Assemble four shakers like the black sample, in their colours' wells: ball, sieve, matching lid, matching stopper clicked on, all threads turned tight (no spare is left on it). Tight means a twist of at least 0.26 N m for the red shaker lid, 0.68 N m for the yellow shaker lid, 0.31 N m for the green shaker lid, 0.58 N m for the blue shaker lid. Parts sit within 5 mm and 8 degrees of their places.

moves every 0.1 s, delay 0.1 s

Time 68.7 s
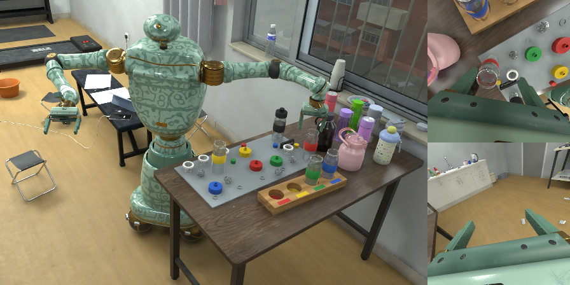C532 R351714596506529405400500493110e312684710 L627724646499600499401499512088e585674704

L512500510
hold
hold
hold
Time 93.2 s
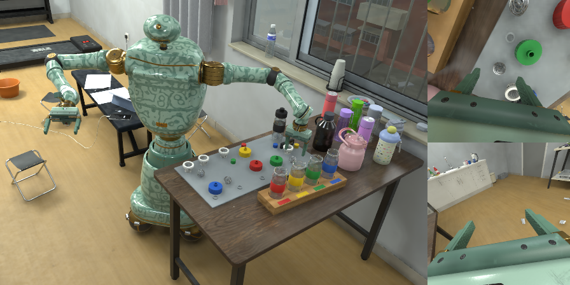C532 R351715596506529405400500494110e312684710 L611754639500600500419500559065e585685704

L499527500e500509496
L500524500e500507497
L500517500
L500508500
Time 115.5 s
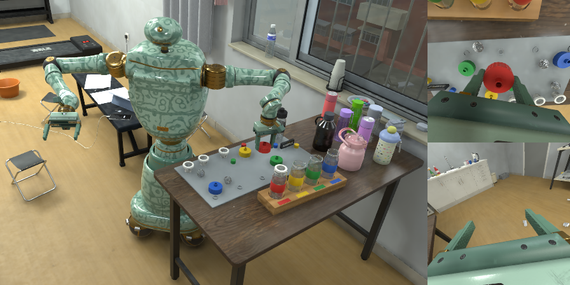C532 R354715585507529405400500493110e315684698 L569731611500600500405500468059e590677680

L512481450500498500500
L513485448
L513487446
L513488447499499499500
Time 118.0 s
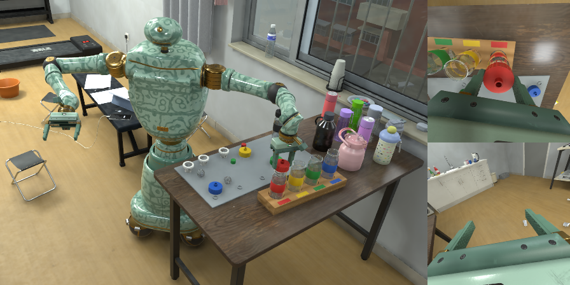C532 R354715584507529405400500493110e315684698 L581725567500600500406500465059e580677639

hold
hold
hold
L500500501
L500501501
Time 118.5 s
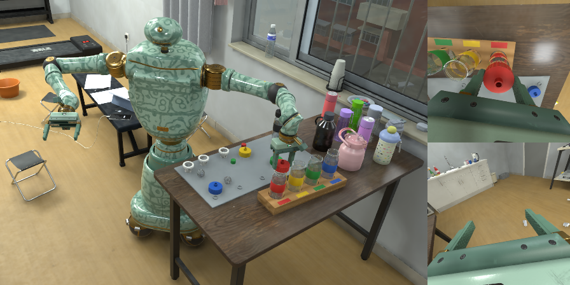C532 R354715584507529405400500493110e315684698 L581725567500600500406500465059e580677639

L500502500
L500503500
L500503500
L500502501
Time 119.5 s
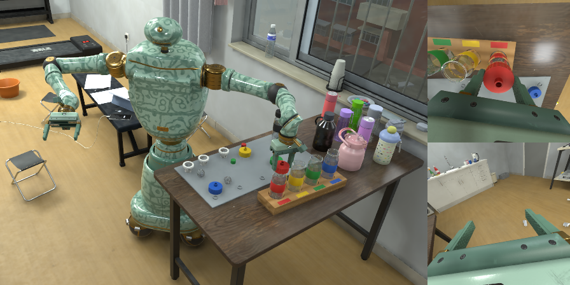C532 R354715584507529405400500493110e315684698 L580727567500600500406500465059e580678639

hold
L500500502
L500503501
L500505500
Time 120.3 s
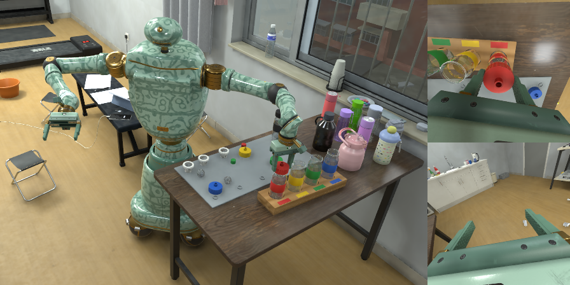C532 R354715584507529405400500493110e315684698 L580728568500600500406500465059e580678639

L500504501
hold
hold
L501500500
hold
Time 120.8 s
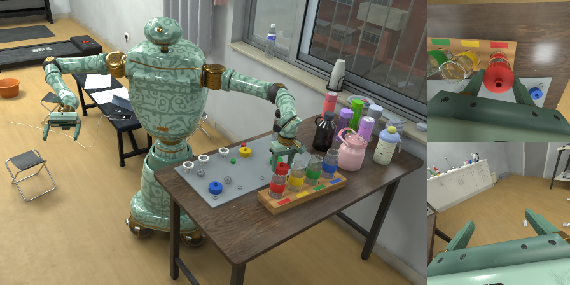C532 R354715585507529405400500493110e315684698 L580728568500600500406500465059e580678639

hold
hold
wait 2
L500501501500504500500
L500501501499513500500
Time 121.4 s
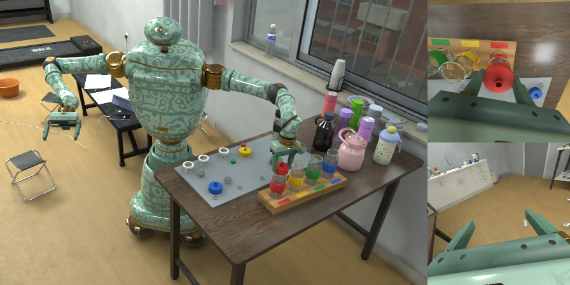C532 R354715584507529405400500493110e315684698 L581728568500600500406500465059e580678639

L500501500499524500500
L500501500500534500500
L500501500500540500500
L500501500499543500500
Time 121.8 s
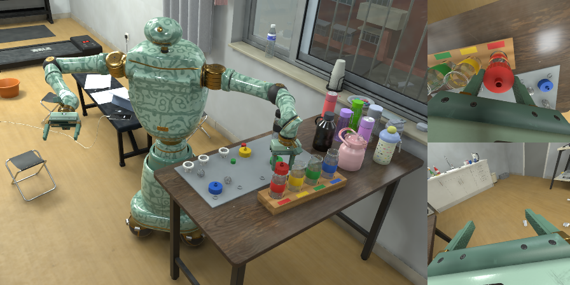C532 R354715585507529405400500493110e315684698 L581728568500600500400500495059e580679640

L500501500499536500500
L500501499500519500500
hold
hold
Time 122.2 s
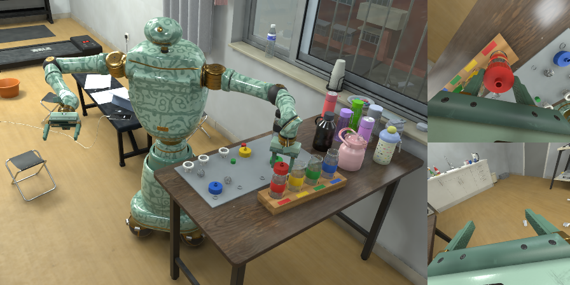C532 R354715585507529405400500493110e315684698 L581729568500600500408500540059e580679639

hold
L500500500500500500500
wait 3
L500500500500500500522
hold
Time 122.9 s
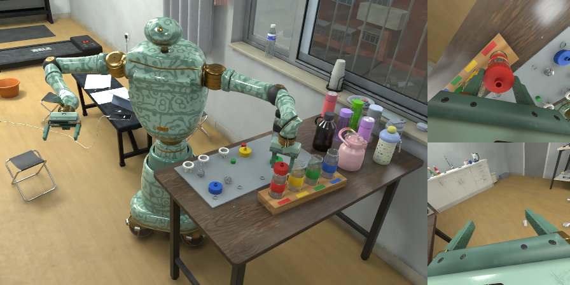C532 R354715584507529405400500493110e315684698 L581728568500600501409500541064e580679639

hold
hold
hold
hold
L500487501499500500500
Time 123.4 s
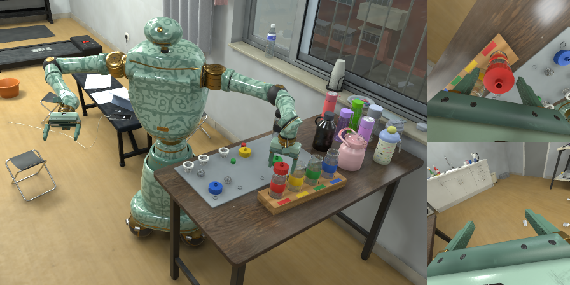C532 R354715584507529405400500493110e315684698 L580729568500600501409500541081e580679639

L501475503
L502465511499497500500
L504465521500495500500
L508482534500494500500
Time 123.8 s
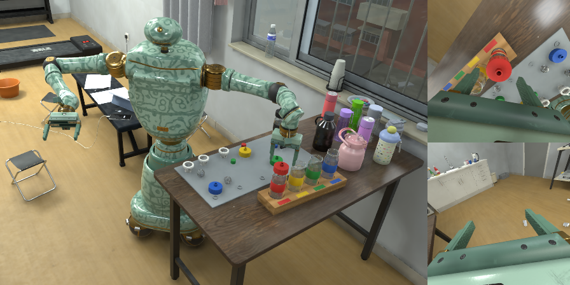C532 R354715584507529405400500493110e315684698 L581716572500600499407501537081e582676643

L511502545500493500500
L512517551501492501500
L512521551501493501500
L511525549501493501500
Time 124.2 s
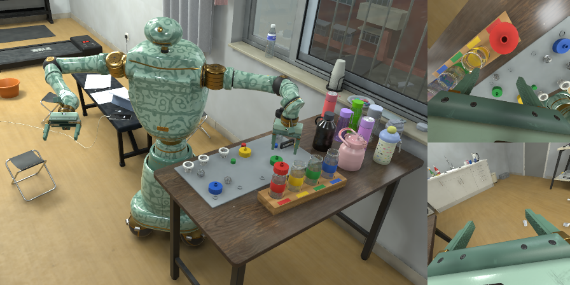C532 R354715584507529405400500492110e315684698 L585719589500600499404501529081e587676657

L511529546501493500500e506500549
L509536541501493500500
L507542533500493501500
L506546523500493501500
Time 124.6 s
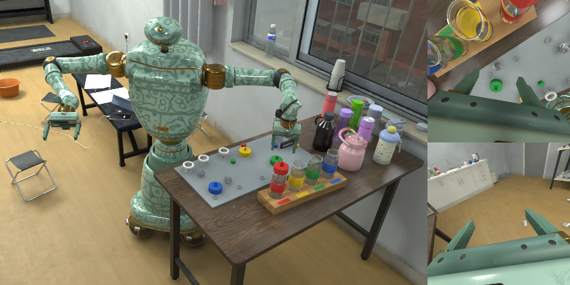C532 R354715585507529405400500492110e315684698 L588732606500600500402501519081e590675677

L504545514500494500500
L502538507500496500500e500505500
L500527503500498500500e500506497
L500514501
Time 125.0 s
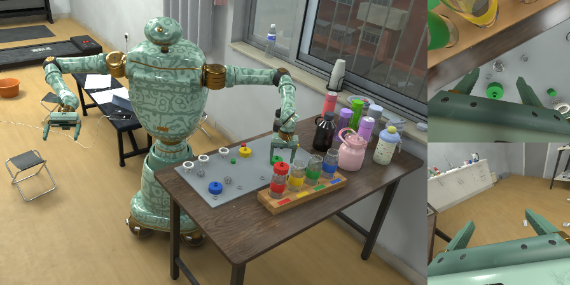C532 R354715584507529405400500493110e315684698 L589751612500600500401500512081e590677681

hold
hold
L500499500
L500501500500500500483
L499509499
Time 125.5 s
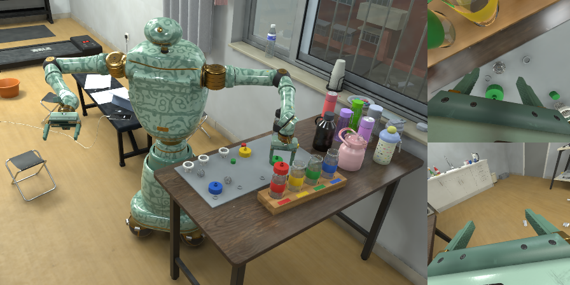C532 R354715584507529405400500493110e314684698 L590752612500600500401500512081e590677681

L499518499
L500525499
L500527500
L500523500
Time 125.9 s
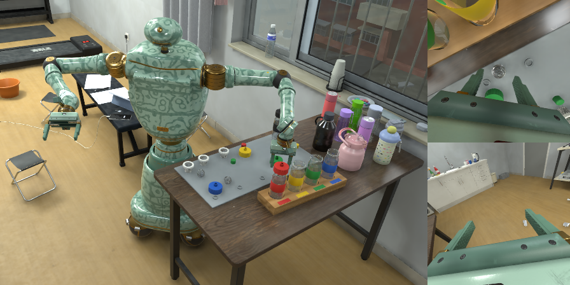C532 R354715584507529405400500493110e314684698 L589759611500600500401500512064e590678678

L500517500
hold
L500502501
hold
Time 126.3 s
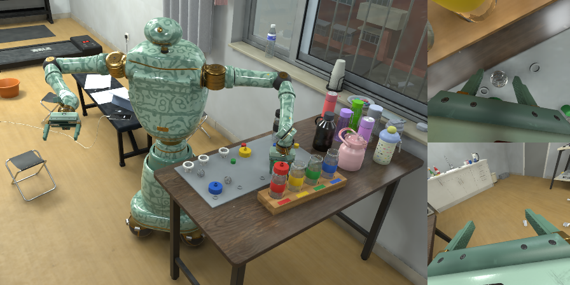C532 R354715584507529405400500493110e314684698 L589766611500600500401500512064e590678675

hold
L500500500500500500460
L500500500500500500460
L500500500500500500460
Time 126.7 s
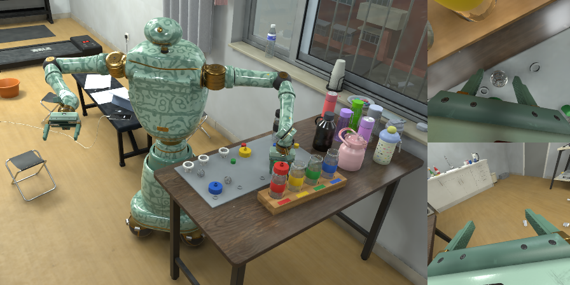C532 R354715584507529405400500493110e314684698 L589766612500600500401500512055e590678676

L500499500500500500490
L500499500500500500490
L500499500500500500490
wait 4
L500487501
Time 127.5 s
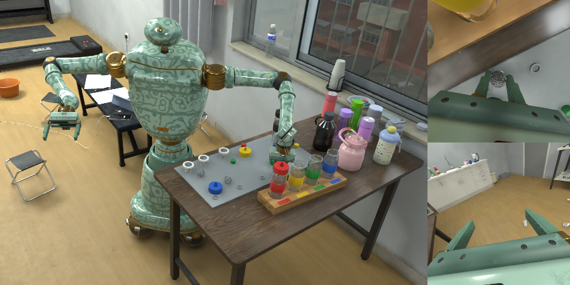C532 R354715584507529405400500493110e314684698 L589766611500600500401500512033e590678675

L500474501
L500460501e500498515
L500452500e500500514
L501447498
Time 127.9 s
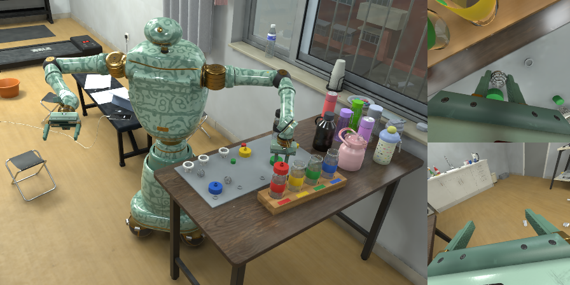C532 R354715584507529405400500493110e314684698 L589754612500600500401500512033e590677679

L502446495
L504447489
L506450482
L510457472
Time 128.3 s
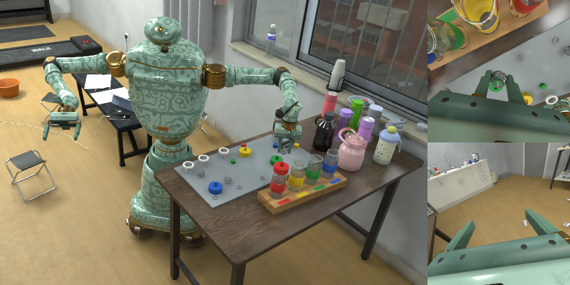C532 R354715584507529405400500493110e315684698 L591732608500600500401500512033e590675681

L513466463
L516479455
L518489452
L517499456
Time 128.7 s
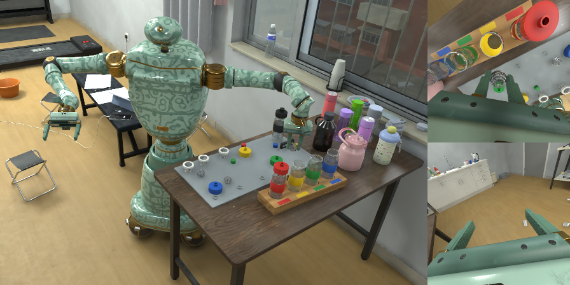C532 R354715584507529405400500493110e315684698 L597720592499600501401499512033e589675665

L513506463
L508514478
L503518492
L501512499
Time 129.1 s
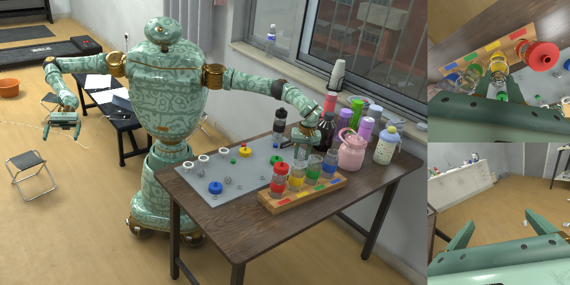C532 R354715584507529405400500493110e315684698 L602723580500600501401500511033e585677649

L500504501
hold
L500500500
hold
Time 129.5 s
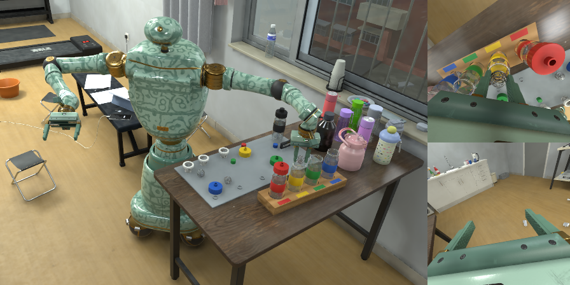C532 R354715584507529405400500493110e315684698 L602726580501600500401501512033e585677650

hold
L499504501
L499509502
hold
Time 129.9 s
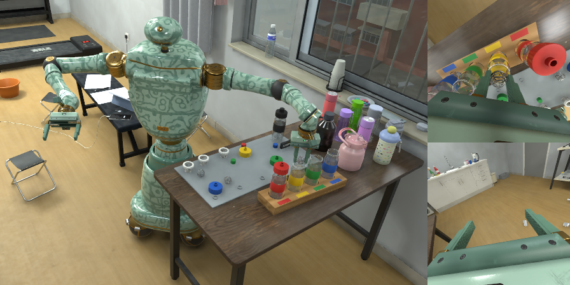C532 R354715584507529405400500493110e315684698 L602727580501600500401501512033e585677649

L500502501
hold
hold
L500500500500500501527
hold
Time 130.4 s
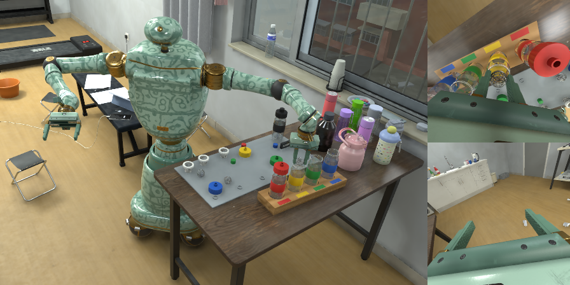C532 R354715584507529405400500493110e315684698 L602728580500600500401500512033e585678650

L500500500500500500500
L500499501
hold
hold
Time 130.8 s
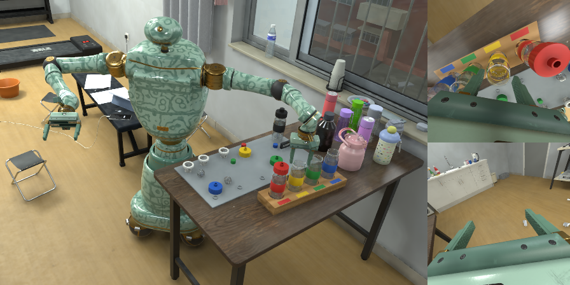C532 R354715584507529405400500493110e315684698 L602728580500600500401500512060e585678650

hold
hold
hold
hold
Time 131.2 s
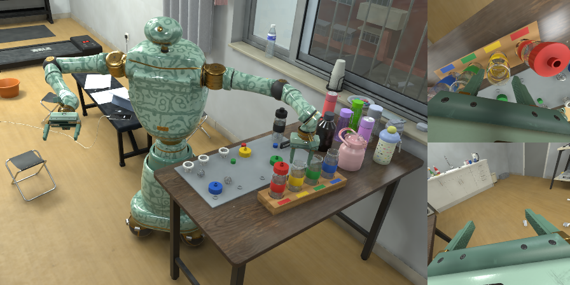C532 R354715584507529405400500493110e315684698 L602728580500600500401500512060e585678650

L500494500
L500489500
L500487501
L500489501
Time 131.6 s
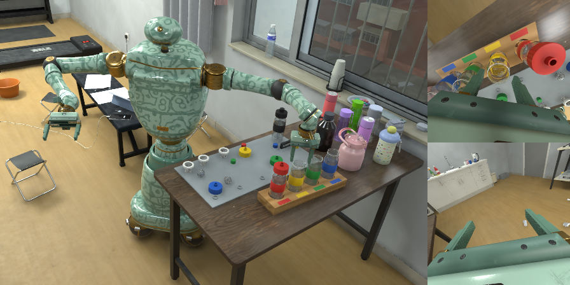C532 R354715584507529405400500493110e315684698 L602725580500600500401500511060e585677650

hold
L500498500
hold
hold
B496499500
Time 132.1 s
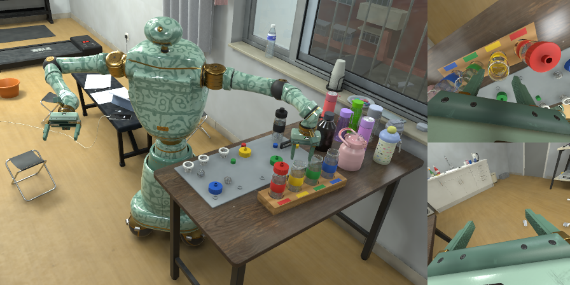C532 R354715584507529405400500493110e315684698 L602723580500600500401500511060e585677649

B486496502
B477494503
B476494503
B485497502
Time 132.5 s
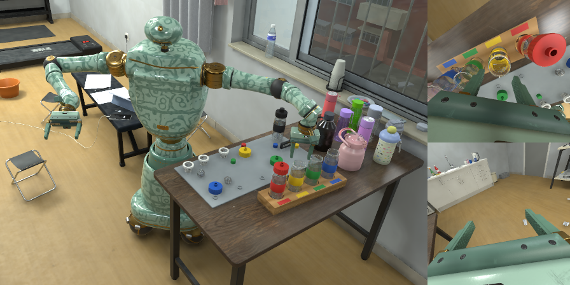C532 R354715589508529405400500492110e314684703 L602723586500600500401500511060e585677655

hold
hold
hold
hold
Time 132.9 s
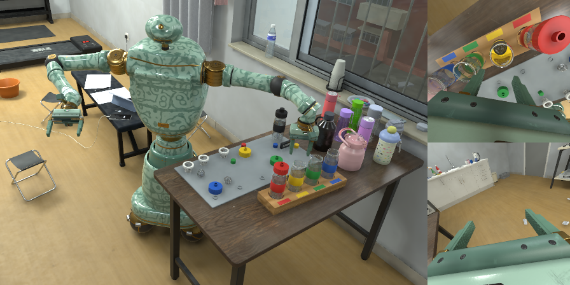C532 R355715592508530405400500492110e314684706 L602724590500600500401500511060e585677659

hold
hold
L496488502500500500516
L489477505
